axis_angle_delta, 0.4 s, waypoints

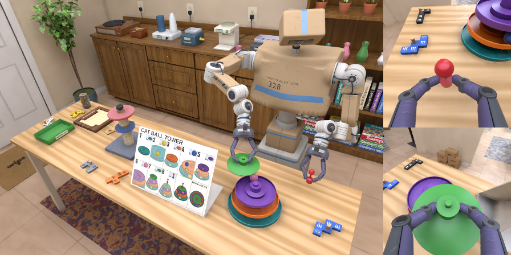R 603 -13 953, 70 34 -62, 45 -89 1, 33, tips 0 -23 145, 0 26 146. L 463 241 843, 72 0 -69, 0 -100 0, 18, tips 0 16 145, 0 -19 146. Base. Camera 1415 327 1754, -66 -48 -58, -54 84 -8

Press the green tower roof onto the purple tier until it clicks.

right position: 1.7 1.2 -0.8; rotation: 0.15 -0.31 0.94 2.7; gripper: 1.8; thumb: 0.0 2.8 -1.3; index: 0.0 -4.4 -2.3
left position: 0.0 0.0 0.0; rotation: -0.31 -0.73 -0.61 0.1; gripper: 0.3; thumb: 0.0 -2.7 -1.5; index: 0.0 4.1 -2.4
base: 0.0 0.0 0.0
